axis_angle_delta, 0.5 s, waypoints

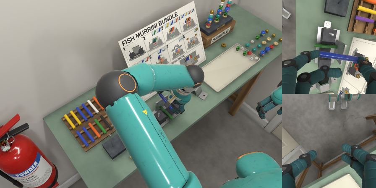R 362 -158 166, 0 0 -100, 0 100 0, 50, tips 0 -34 146, 12 33 147, -12 33 147. L 468 186 122, 22 14 -97, 75 61 26, 55, tips 0 67 147, 12 -26 147, -12 15 123. Base. Camera -33 358 933, 57 -6 -82, -11 -99 0

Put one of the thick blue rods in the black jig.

right position: 0.0 0.0 0.0; rotation: 0.97 -0.20 -0.12 0.1; gripper: 5.0; thumb: 0.0 0.0 0.0; index: 0.0 0.0 0.0; middle: 0.0 0.0 0.0
left position: -0.9 -3.0 -5.4; rotation: 0.68 -0.73 0.01 2.1; gripper: 4.0; thumb: 0.0 -0.8 0.2; index: 0.0 0.9 -0.2; middle: 0.0 0.0 0.0
base: 0.0 0.0 0.0
